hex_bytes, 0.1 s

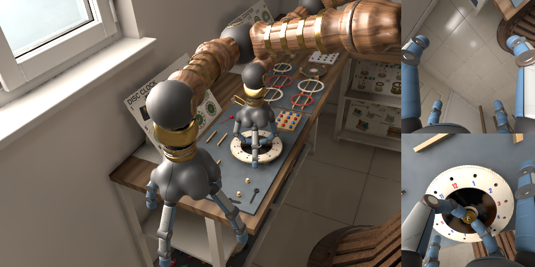R 113 825 1030, -1 100 0, 99 0 -14, 20, tips 0 -18 161, 129 0 171, 0 22 162, -115 0 177. L -80 577 489, 0 100 0, 48 0 88, 195, tips 0 110 179, 110 0 179, 0 -110 179, -110 0 179. Camera 867, -7 59 80, 99 11 0

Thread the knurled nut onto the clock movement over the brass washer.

7FB8058007FD800A81F8F8008008008008008008008008008008008007FF7FF800800800800000800800800800800800800800800800800800
